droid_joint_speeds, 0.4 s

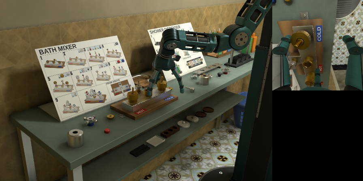R joints 38 21 76 -40 -92 -98, 372 -321 79, 0 1 -100, 55 84 0, 148, tips 0 -85 153, 73 42 152, -73 42 152. Torso joints 805. Base. Camera 1261 372 526, -67 -64 -38, -70 72 1

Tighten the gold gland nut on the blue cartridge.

[0.04, -0.02, 0.03, 0.01, 0.02, -0.04, 0.00, 0.000, 0.000, 0.000, 0.000, 0.000, 0.000, 0.000, 0.000, 0.000, 0.000, 0.000, 0.000, 0.000]
